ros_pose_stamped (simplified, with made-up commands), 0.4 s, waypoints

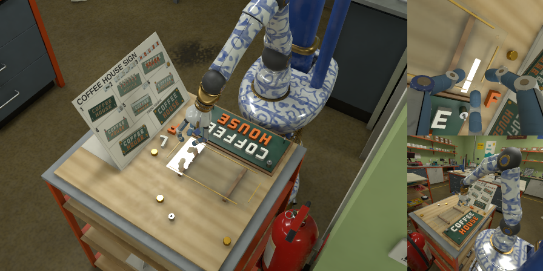R 509 -100 96, 27 -20 -94, -9 -98 18, 34, tips 0 -25 147, 22 13 146, -21 13 146. Base. Camera 1220 398 1209, -53 -33 -79, -54 84 1
pose: {position: {x: 0.5094, y: -0.0999, z: 0.0956}, orientation: {x: 0.985, y: -0.034, z: 0.141, w: 0.096}}
gripper: {position: 0.0340}
thumb: {thumb_x: 0.0000, thumb_y: -0.0252, thumb_z: 0.1467}
index: {index_x: 0.0217, index_y: 0.0127, index_z: 0.1464}
middle: {middle_x: -0.0211, middle_y: 0.0126, middle_z: 0.1464}
base: {forward: 0.0000, left: 0.0000, turn_left: 0.000}

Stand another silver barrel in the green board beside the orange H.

pose: {position: {x: 0.6617, y: -0.0428, z: 0.0966}, orientation: {x: 0.977, y: 0.135, z: 0.156, w: 0.062}}
gripper: {position: 0.0343}
thumb: {thumb_x: 0.0000, thumb_y: -0.0257, thumb_z: 0.1468}
index: {index_x: 0.0215, index_y: 0.0126, index_z: 0.1464}
middle: {middle_x: -0.0212, middle_y: 0.0127, middle_z: 0.1463}
base: {forward: 0.0000, left: 0.0002, turn_left: 0.000}
